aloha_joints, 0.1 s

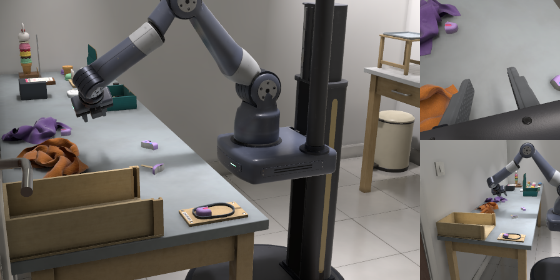R joints -3 49 75 -50 80 -73, 542 -146 878, -16 -77 -62, -97 2 24, 47. Torso joints 407. Base. Camera 803 1480 1321, -35 -89 -31, -93 36 1
[-0.047, 0.848, 1.301, -0.879, 1.398, -1.270, 0.43, 0.407, 0.000, 0.000, 0.000]

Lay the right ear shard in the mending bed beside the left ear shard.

[0.067, 0.934, 1.140, -0.861, 1.445, -1.288, 0.43, 0.407, 0.000, 0.000, 0.000]
